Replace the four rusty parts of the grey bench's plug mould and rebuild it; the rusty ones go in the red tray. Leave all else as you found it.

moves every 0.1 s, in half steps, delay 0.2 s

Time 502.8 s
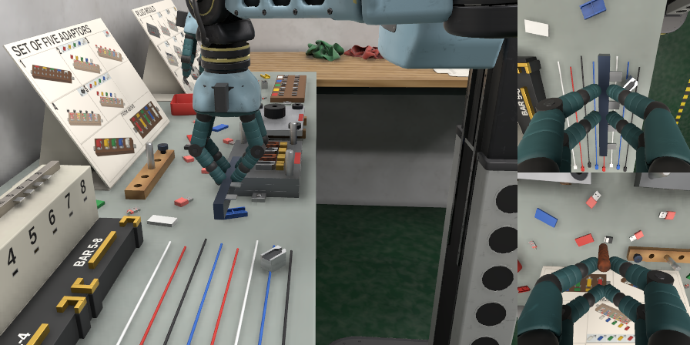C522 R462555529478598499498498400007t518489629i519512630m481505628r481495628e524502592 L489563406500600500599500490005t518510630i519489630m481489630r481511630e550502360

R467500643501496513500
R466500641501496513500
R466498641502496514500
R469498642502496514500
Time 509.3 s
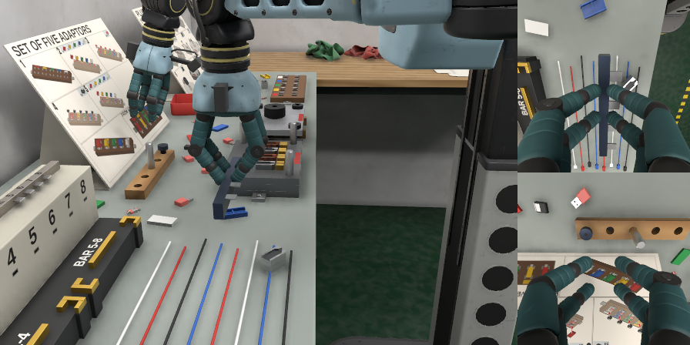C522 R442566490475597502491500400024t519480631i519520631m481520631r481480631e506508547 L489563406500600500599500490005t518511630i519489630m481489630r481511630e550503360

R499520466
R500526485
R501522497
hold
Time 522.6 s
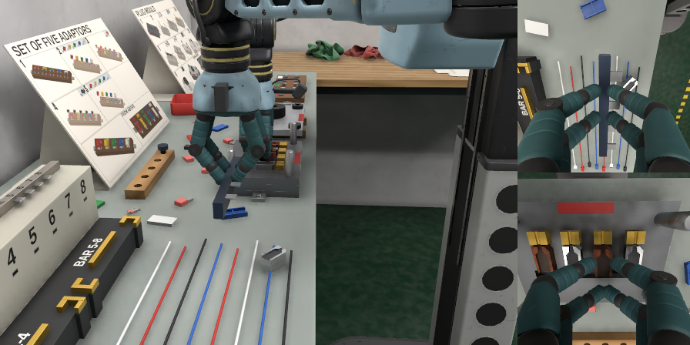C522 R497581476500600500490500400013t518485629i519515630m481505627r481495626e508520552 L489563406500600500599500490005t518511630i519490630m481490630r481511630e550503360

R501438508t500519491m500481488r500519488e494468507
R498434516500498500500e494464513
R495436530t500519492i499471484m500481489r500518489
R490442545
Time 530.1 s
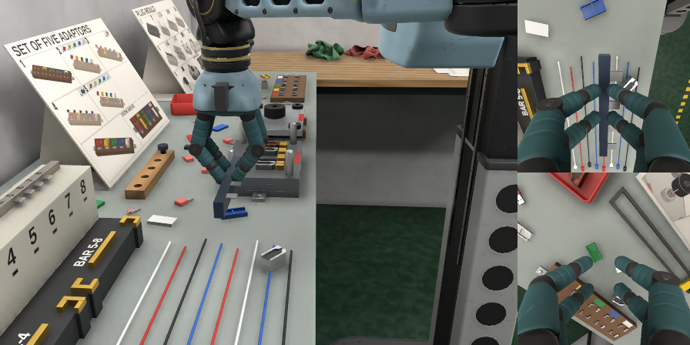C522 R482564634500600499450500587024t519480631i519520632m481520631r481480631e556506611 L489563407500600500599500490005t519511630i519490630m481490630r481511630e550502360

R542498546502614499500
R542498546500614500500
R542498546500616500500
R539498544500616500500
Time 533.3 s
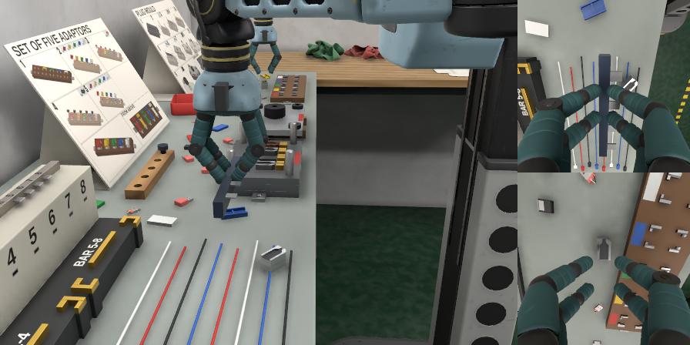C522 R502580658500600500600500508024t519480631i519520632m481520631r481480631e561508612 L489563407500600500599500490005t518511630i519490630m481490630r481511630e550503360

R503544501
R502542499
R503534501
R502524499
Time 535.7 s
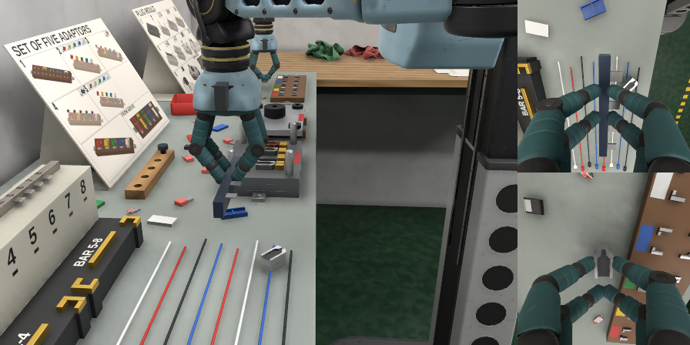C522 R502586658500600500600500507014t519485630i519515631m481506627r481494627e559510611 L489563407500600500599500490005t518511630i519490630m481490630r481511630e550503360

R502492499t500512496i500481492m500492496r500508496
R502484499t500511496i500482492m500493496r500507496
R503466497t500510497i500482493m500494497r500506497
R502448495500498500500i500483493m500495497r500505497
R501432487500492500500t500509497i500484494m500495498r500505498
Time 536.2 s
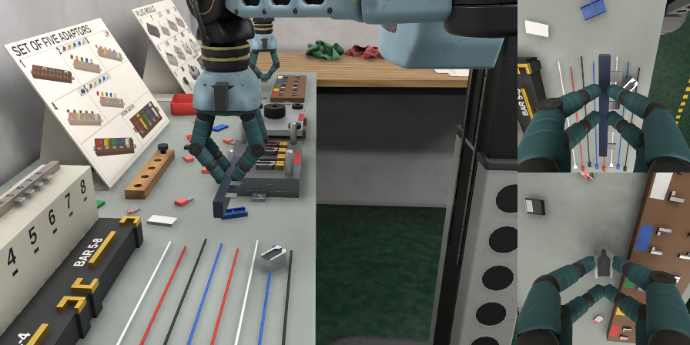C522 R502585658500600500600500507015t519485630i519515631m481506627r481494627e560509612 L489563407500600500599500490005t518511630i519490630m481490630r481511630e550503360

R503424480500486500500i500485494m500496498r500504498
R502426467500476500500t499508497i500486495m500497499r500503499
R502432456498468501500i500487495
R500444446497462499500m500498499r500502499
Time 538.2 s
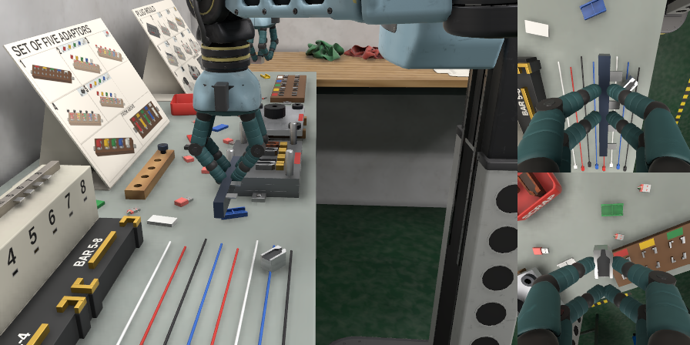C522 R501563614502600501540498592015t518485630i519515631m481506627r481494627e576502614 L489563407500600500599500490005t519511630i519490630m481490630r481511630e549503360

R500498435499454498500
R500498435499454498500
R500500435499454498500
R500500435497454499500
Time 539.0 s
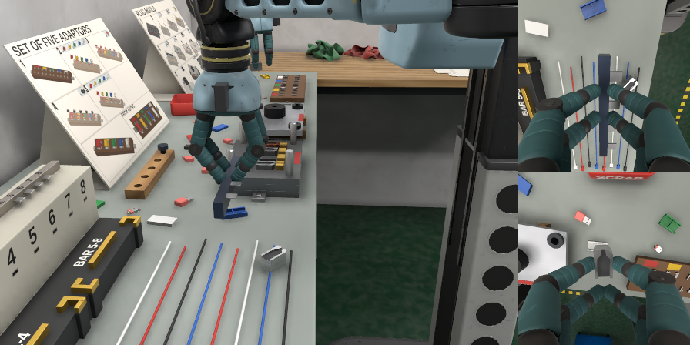C522 R500563592504600502486499599015t518485630i519515631m481506627r481494627e571504613 L489563407500600500599500490005t519511630i519490630m481490630r481511630e549503360

R500498435499454498500i499482492m500493497r500507497
R500498435499454498500i499482492e465500499
R500498435497454499500i499482492
R500498435497454499500i499482492
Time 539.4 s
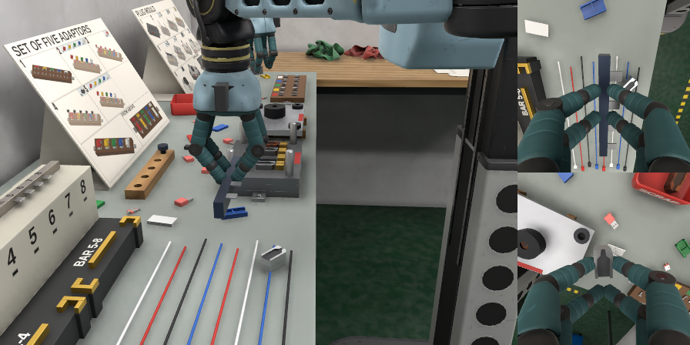C522 R500563581504600503460499591015t518485630i519515631m481506627r481494627e566505613 L489563407500600500599500490005t519511630i519490630m481490630r481511630e549503360

R502498435497452499500i499482493
R500498435500452500500i498483493
R500498435500452500500i498483493r500506497
R500498435500454500500t500510497i498483493m500494497
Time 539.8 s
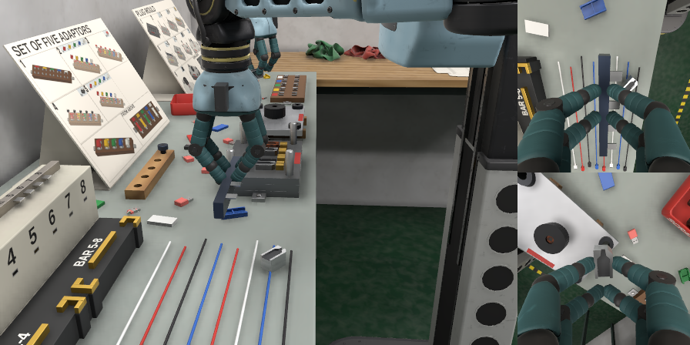C522 R499563570504600503436500577015t518485630i519515631m481506627r481494628e559505612 L489563407500600500599500490005t519511630i519490630m481490630r481511630e549502360

R500498435500454500500i498483493
R502498435500454500500i498483493
R502498436501454502500i498484494m500495498r500505498e452504483
R501498437501454502500t501509497i498485494m500496498r500504498e451504481
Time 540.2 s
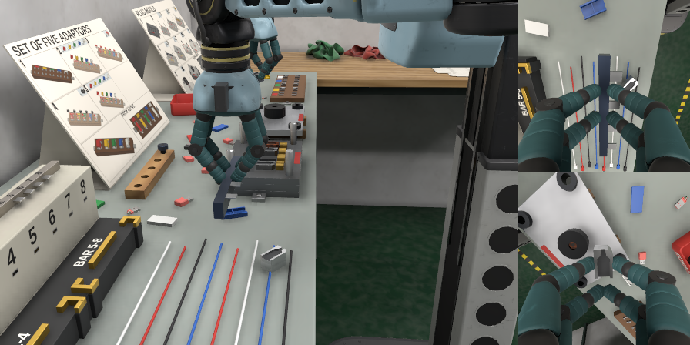C522 R499563559503600505418500557015t518485631i519515631m481506627r481494627e551507609 L489563407500600500599500490005t519511630i519490630m481490630r481511630e549502360

R501498437501454502500t501508497i498486495m500497499r500503499e451504479
R500498435500454500500t500507497i498487495m500498499r500502499e446504474
R500500435500454500500i498488495
R500500435500454500500t500506498i498488496m500499500r500501500
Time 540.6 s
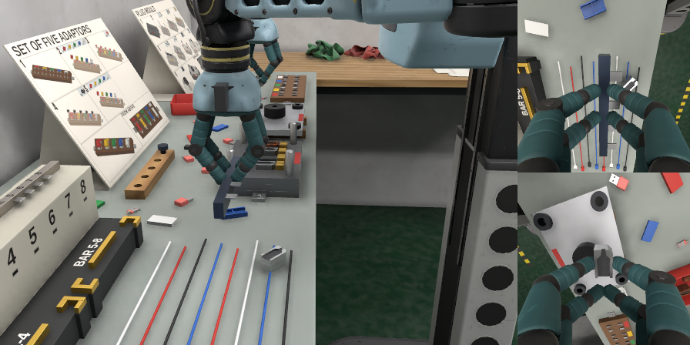C522 R499562548501600506405499532015t519485631i519516631m481506628r481494628e543508606 L489563407500600500599500490005t519511630i519490630m481490630r481511630e550502360

R501498437500452500500t500507498i498487495m500497499r500503499
R501498437500452500500t500509497i498485494m500495498r500505498
R501498437500454500500i498485494
R501498437498454501500t500508497i498486494m500496498r500504498
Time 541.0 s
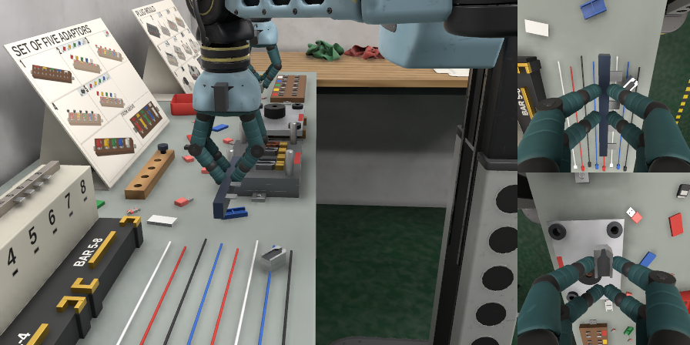C522 R498563537499600507400499505015t519484631i519515631m481507628r481493628e534509600 L489563406500600500599500490005t519511630i519490630m481490630r481511630e550502360

R502498436498454501500i498487495m500498499r500502499
R502498436498454501500t500507498i498488496
R501500437501454502500i498488496m500499499r500501499
R501500437501454502500i498488496
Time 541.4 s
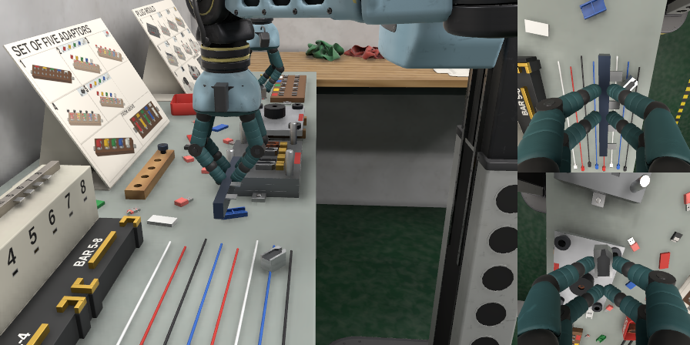C522 R498562526497600506402499478015t519484631i519515631m481507628r481493628e526510593 L489563406500600500599500490005t519511630i519490630m481490630r481511630e550502360

R500498435501452502500i498489495e458498448
R501498437500452500500t500506498i498489496e461492451
R501498437500454500500t500507498i498489496
R501498437500454500500i498488495m500498499r500502499
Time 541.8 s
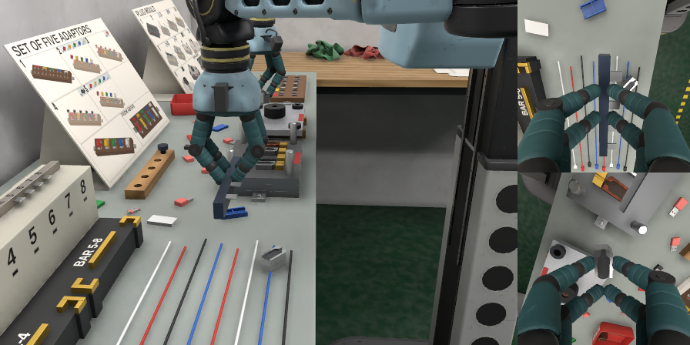C522 R498563515495600506412499453015t519484631i519516631m481507628r481493628e519510585 L489563406500600500599500490005t519511630i519490630m481490630r481511630e550502360

R501498437500454500500t500508497i498487495m500497499r500503499
R501498437500452500500i498488495
R501498439500454500500t500507497i498488495m500498499r500502499
R501498439499454503500i498488496
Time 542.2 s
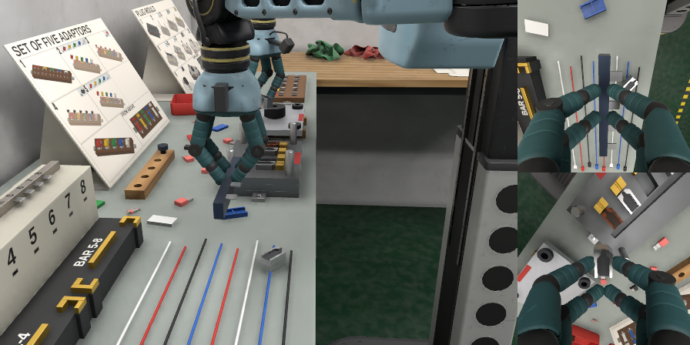C522 R497563504494600505428500431015t519484631i519515631m481507628r481493628e513509575 L489563406500600500599500490005t519511630i519490630m481490630r481511630e550502360

R501498437499454503500i498488495
R502498436499452503500t500509497i498486494m500496498r500504498
R501500437500452500500t500510496i498484493m500494497r500506497
R501504437500454500500t500511496i498483493m500493497r500507497
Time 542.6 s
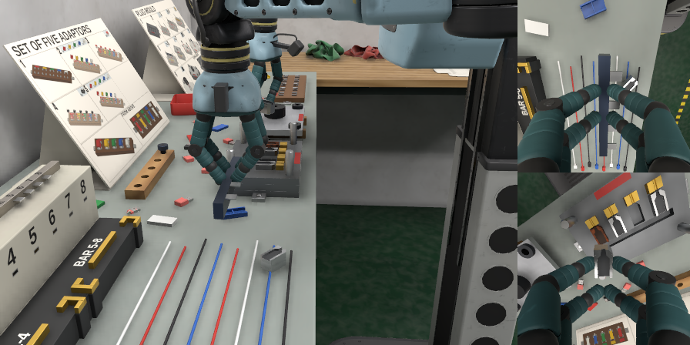C522 R497562493492600504449499414015t519484630i519516631m481507628r481493628e509509566 L489563406500600500599500490005t519511630i519490630m481490630r481511630e550502360

R501510439500454500500i498483493
R501522444500458500500i498482493m500493497r500507497
R502538452501464502500i498482493
R501550465499472503500i498483493
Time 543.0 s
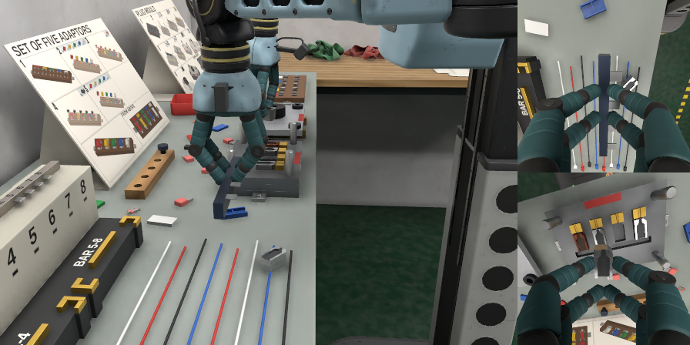C522 R497564482492600502475500403015t519485630i519515631m481506627r481494627e507510556 L489563406500600500599500490005t519511630i519490630m481490630r481511630e550502360

R503560480498482501500i498483492m500494497r500506497
R503556490t500510497i498483493
R504546499i498484493
R503530501i498484494r500505498
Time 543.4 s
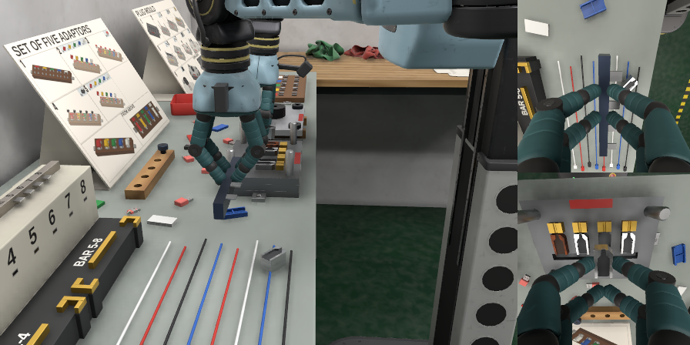C522 R497572476491600501490500400015t519485630i519515631m481506627r481494627e507514552 L489563406500600500599500490005t519511630i519490630m481490630r481511630e549502360

Ri498485494m500495498
Rt500509497i498486495m500496499r500504499
Rt500508497i498487495m500497499r500503499
Rt500507497i498488495m500498499r500502499
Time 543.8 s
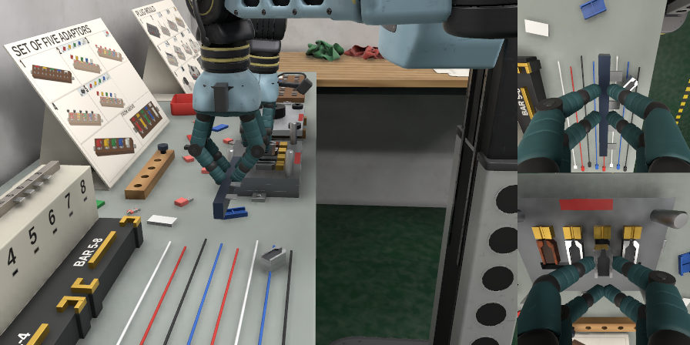C522 R497578476491600501491500400015t519485631i519515631m481506627r481494628e507516551 L489563406500600500599500490005t519511630i519490630m481490630r481511630e550502360

Rt500506498i498489496m500499500r500501500
Rt500505498i498490496m500501500r500499500
Rt500506498i498490496m500499500r500500499
R503498503i498490496r500501499
R504498505t500507498i498488496m500498499r500503499
Rt500508497i498487495m500496498r500504499e498492501
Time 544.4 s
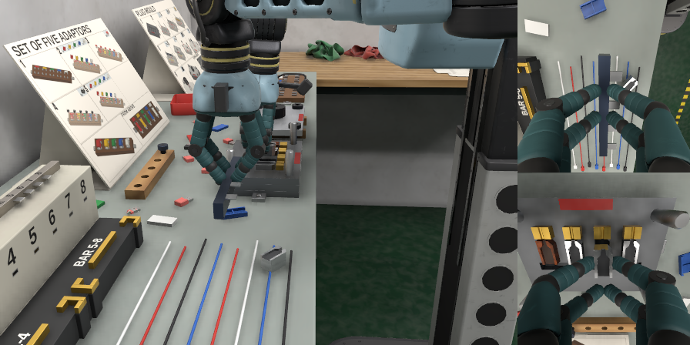C522 R497578476491600501491500400015t519484631i519516631m481507628r481493628e507516552 L489563406500600500599500490005t519511630i519490630m481490630r481511630e550502360

Ri498487495
Ri498487495
Ri498487495m500497499
Ri498487495
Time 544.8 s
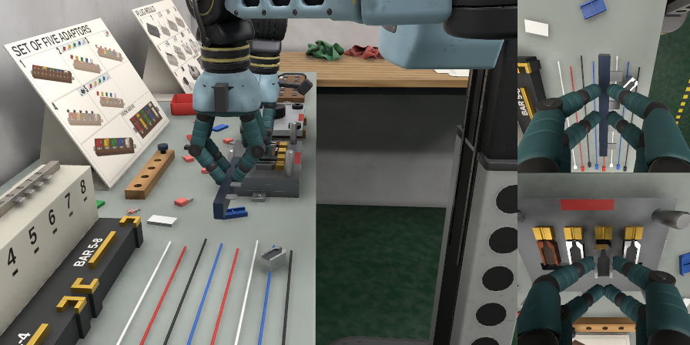C522 R497578476491600501491500400015t519484631i519516631m481507628r481493628e507515552 L489563406500600500599500490005t519511630i519490630m481490630r481511630e550503360

Ri498487495m500498499r500502499
R503504503i497488495
R503508503t500507498i497488495
R503512501i497488495
R503512501i497488495
R503512501i497488496
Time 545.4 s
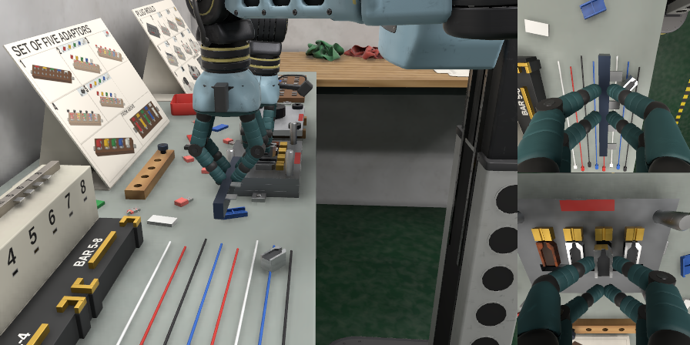C522 R497579476491600501491500400015t519484631i519515631m481507628r481493628e507516552 L489563406500600500599500490005t519511630i519490630m481490630r481511630e550503360

R503512501i497488496
R503508503i497489496
R503504503i497489495m500498499
R505502502t500507498i497489496m500499500r500501500
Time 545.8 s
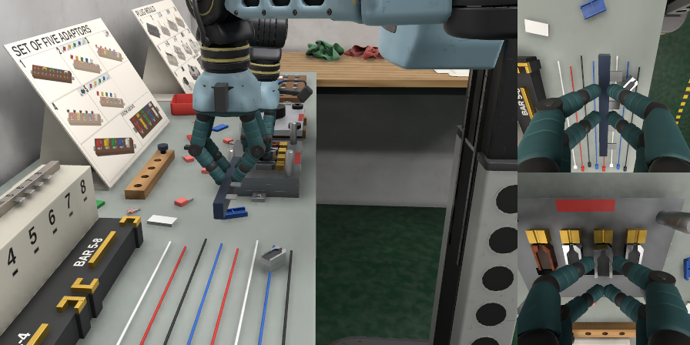C522 R497581476491600501491500400015t519484631i519516631m481507628r481493628e507517552 L489563406500600500599500490005t519511630i519490630m481490630r481511630e550503360

Rt500506498i497489496
R507504501i497490497
R505506502i497490496m500499499r500500499
R503508501i497491497m500500499
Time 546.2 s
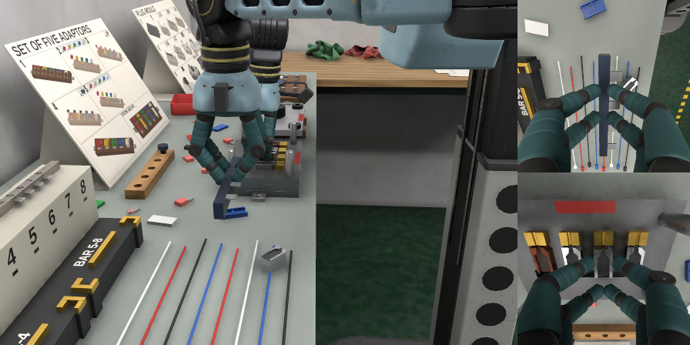C522 R497582476491600501491500400015t519484631i519516631m481507628r481493628e507517552 L489563406500600500599500490005t519511630i519490630m481490630r481511630e550503360

R499508503t500505498i497491497m500501500r500499500
Rt500506498i497490497m500499500r500501500
R499502503t500508497i497488495m500497499r500503499
Rt500509497i497486495m500495498r500505498
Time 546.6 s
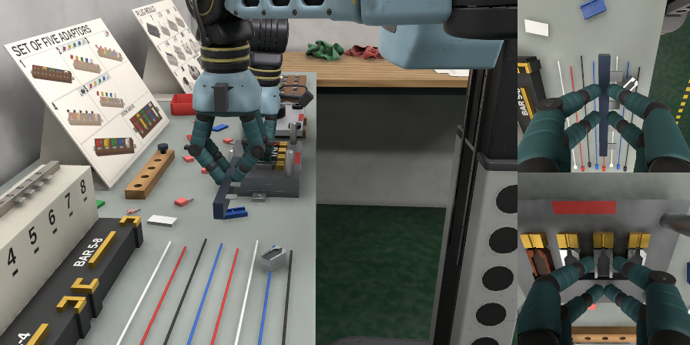C522 R497583476491600501491500400016t519484631i519516631m481508628r481492628e507518552 L489563406500600500599500490005t519511630i519490630m481490630r481511630e550503360

Ri497486495
R499500503i497487495
Ri497487495 Lt499477488i501537472m501538470r501462470
Rt500508497i497487495
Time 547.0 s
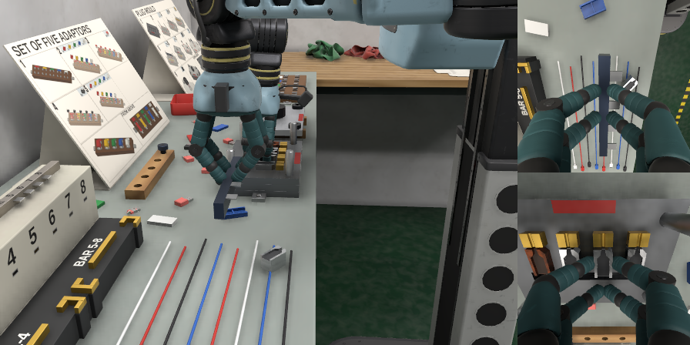C522 R497583476491600500491500400015t519484631i519515631m481507628r481493628e507518552 L489563406500600500599500490005t519511630i519490630m481490630r481511630e549503360

Ri497487495m500497499r500503499
Rt500504499i499494498m500499500r500501500
Rt499500500i500500501m500499500r500500499
Rt500498500i500502500m500502500r500498500
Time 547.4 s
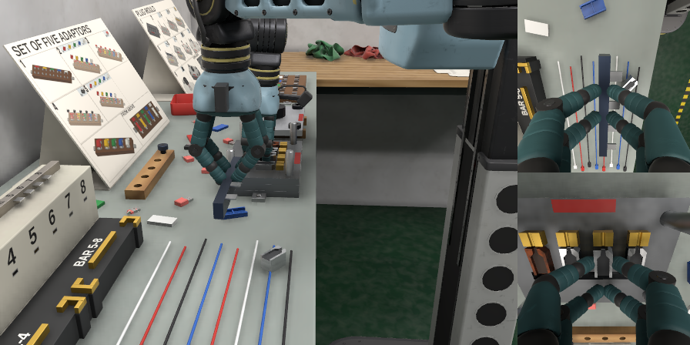C522 R497583476491600501491500400015t519484631i519515631m481507628r481493628e507518552 L489563406500600500599500490005t518511630i519490630m481490630r481511630e549503360

Rt500498500i500502500r500498500
R501502502
hold
Ri500502500
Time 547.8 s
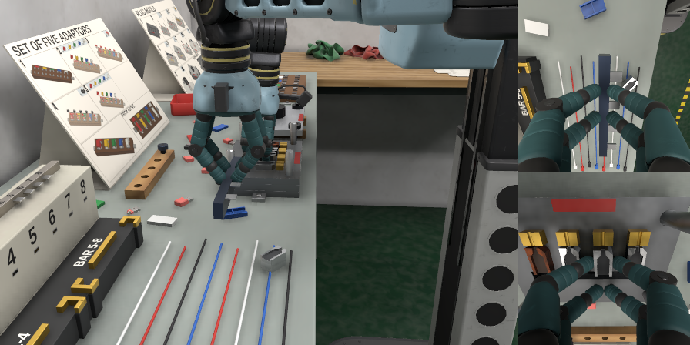C522 R497583476491600501491500400018t519483631i519516631m481508628r481491628e507518551 L489563406500600500599500490005t518511630i519490630m481490630r481511630e549503360

hold
R501496504t500498500
R503486503
R502476506i500502501
R504468509
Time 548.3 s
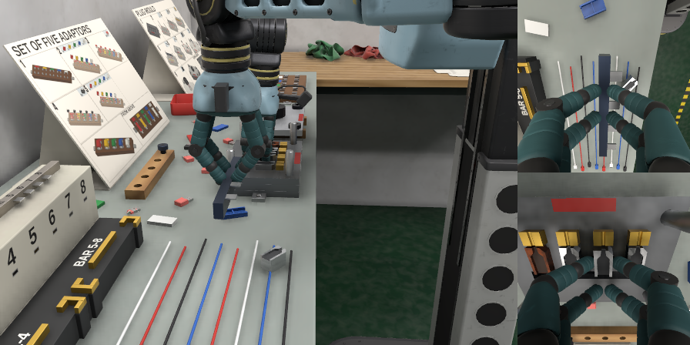C522 R497583476491600501491500400020t519482630i519518631m481509628r481491628e507517552 L489563406500600500599500490005t518511630i519490630m481490630r481511630e549503360

R504472526499500498500t500501500i500500501m500506501r500495501
R508482546500500494500i500499500m500507502r500493502
R508494568500502489500m500508502r500492502
R509500582499502487500m500505502r500494502
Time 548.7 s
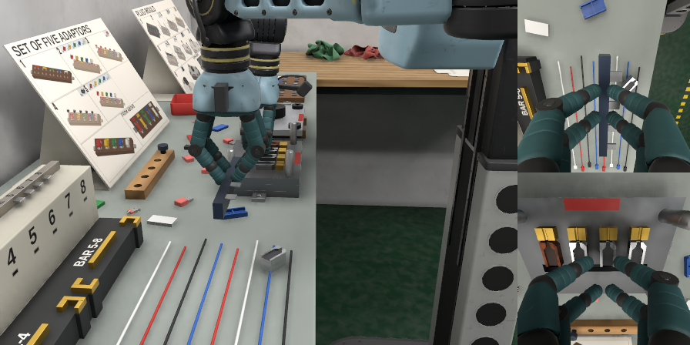C522 R497578480492600500491500400021t519482631i519518631m481512629r481488629e507516555 L489563406500600500599500490005t518511630i519490630m481490630r481511630e550503360

R511502580499502487500
R508500563499500492500m500502501
R508500540
R504498520501500497500
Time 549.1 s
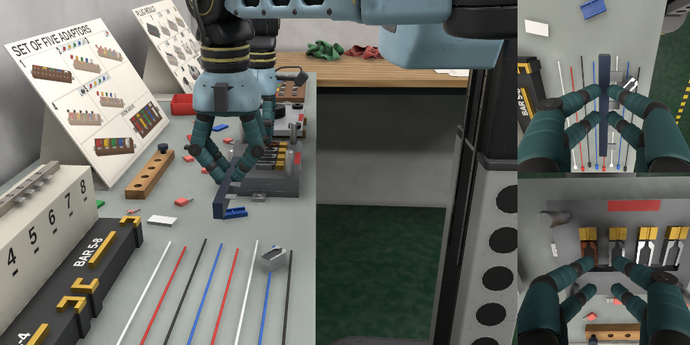C522 R498578492499600500490500401020t519482631i519518631m481517631r481483631e511516568 L489563407500600500599500490005t518511630i519490630m481490630r481511630e550503360

hold
hold
hold
hold
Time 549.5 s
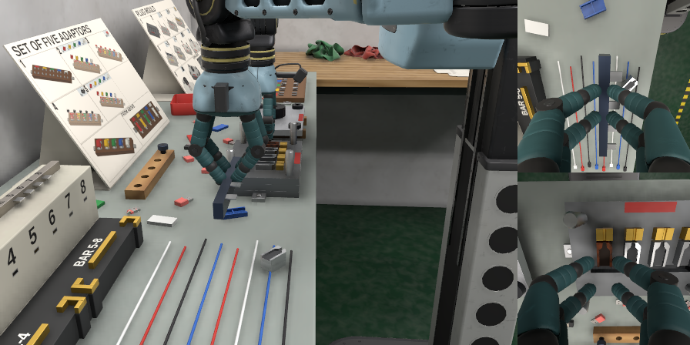C522 R498578495500600500490500401020t519482631i519518631m481517631r481483631e511516570 L489563406500600500599500490005t518511630i519490630m481490630r481511630e550503360

R504506500
R504514500
R504524500
R503526501e500506496
R504526500
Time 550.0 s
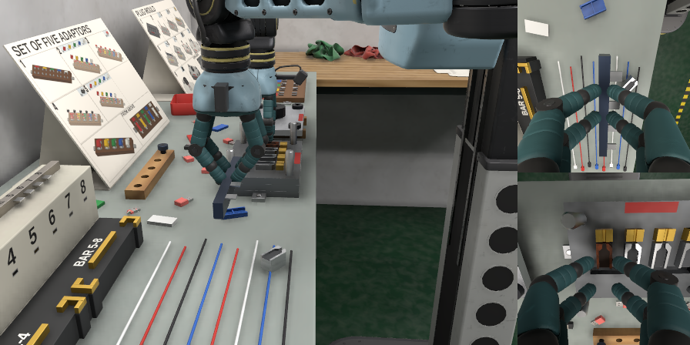C522 R499580494500600500490500401020t519482631i519518631m481518631r481483631e511517569 L489563406500600500599500490005t518511630i519490630m481490630r481511630e550503360

R503524501
hold
Ri500501500
R501508504t500504499i500494498m500493498r500507498
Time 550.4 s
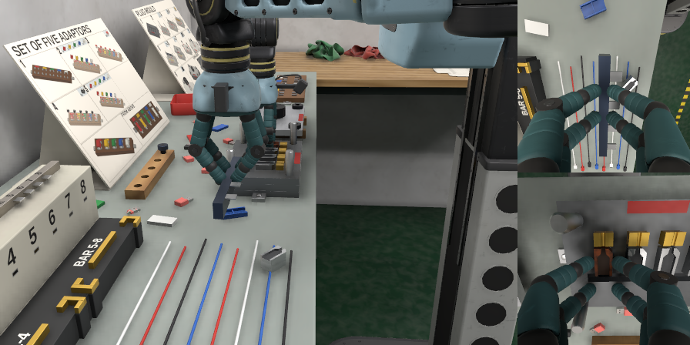C522 R499584494500600500490500401018t519482631i519516631m481517631r481483631e512517569 L489563406500600500599500490005t518511630i519490630m481490630r481511630e550502360

Rt500515494i500477490m500477490r500523490
Rt500524488i500464479m500464479r500535479
Rt500526486i500462475m500467477r500533477
R503502503t500525487i500463476m500474482r500526482
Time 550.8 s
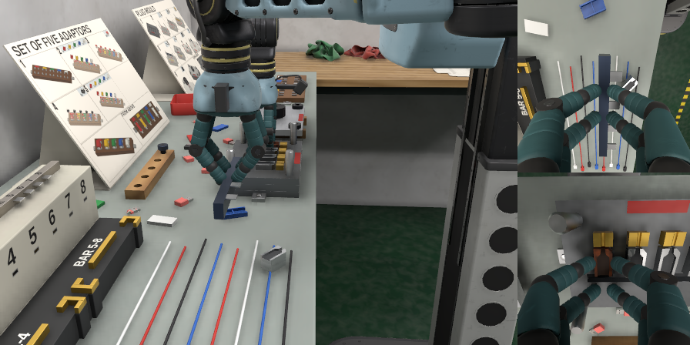C522 R499584494500600500490500401014t519484630i519514630m481505627r481494627e512518569 L489563406500600500599500490005t518511630i519490630m481490630r481511630e549502360

R504496505t500524488i500464477m500475483r500525483
R503490503t500523489i500465478m500476484r500524484
R501484504i500465479m500477484r500523485
R503484503t499522490i500466480m500477485
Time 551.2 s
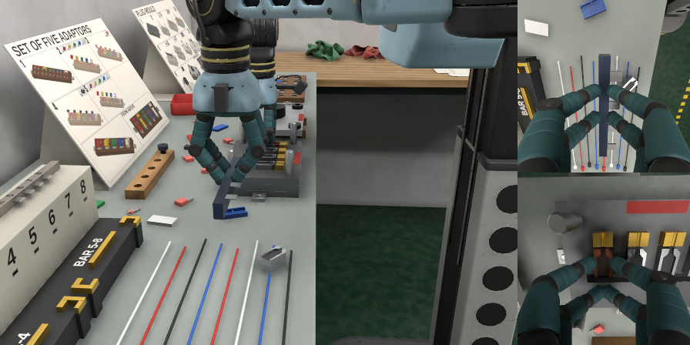C522 R499584494500600500490500401013t519485629i519514630m481505626r481495626e512518569 L489563406500600500599500490005t518511630i519490630m481490630r481511630e549502360

R503488503t499521490m500478486r500522486
Ri500467480m500479486
Rt500519491i500468481m500480487r500520487
Ri500469482m500481488r500520488
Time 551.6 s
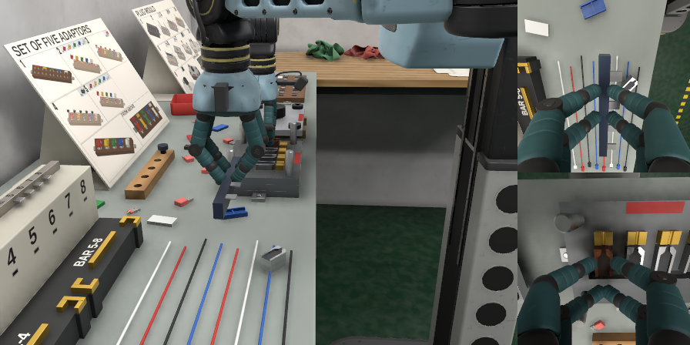C522 R499582494500600500490500401013t518485629i519515630m481505627r481495626e512517569 L489563406500600500599500490005t518511630i519490630m481490630r481511630e550502360

Rt501518492i500469483r500519489
R503496501m500482489
R503488501
R501478504i500470484r500518490
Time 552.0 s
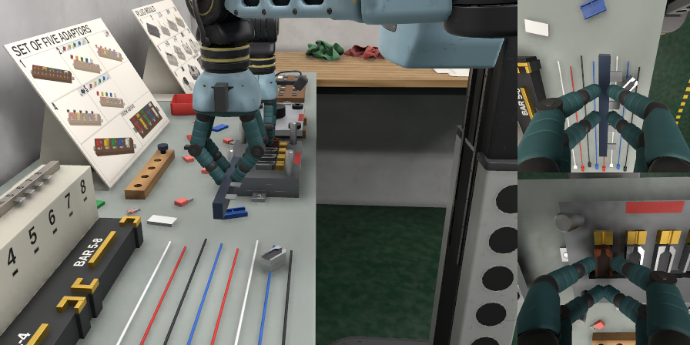C522 R499582494500600500490500401014t519485629i519515630m481505627r481495627e511517569 L489563406500600500599500490005t518511630i519490630m481490630r481511630e550502360

R501460504t499517493m500483490
R500444506i500471485r500517490
R498436512
R495434519500498500500t500517493i500472486m500484491r500516491
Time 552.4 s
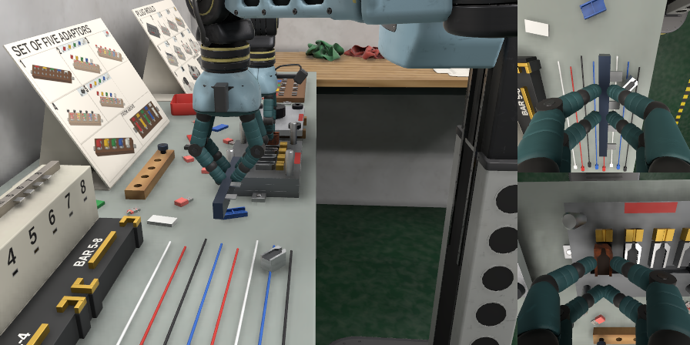C522 R499576495500600500490500401014t518485630i519514630m481505627r481495627e511514570 L489563406500600500599500490005t518511630i519490630m481490630r481511630e550502360

R487438533
R480446551t501516494i500474487m500485492r500515492
R468460575501498502500t500515494m500486492r500514492
R458474599499496503500i500475487m500487493r500513493e541480574
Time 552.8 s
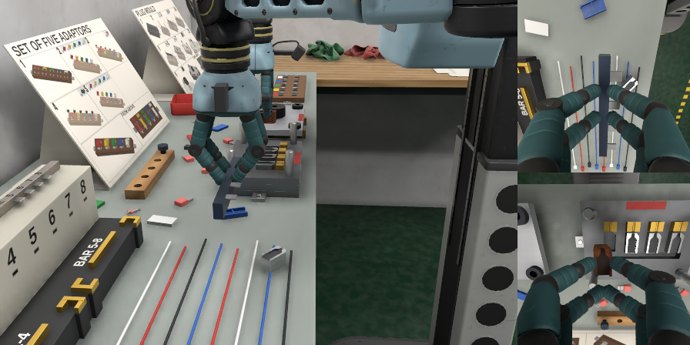C522 R496566499500600500491500400014t519484630i519514631m481505627r481495627e512510574 L489563406500600500599500490005t518511630i519490630m481490630r481511630e550502360

R449484615500496504500t500514494i500476488e549480579
R445492626500496504500i499477489m500488494r500512494
R444498628501496504500t500514495r500511494
R442498629501494504500i499478489m500489494
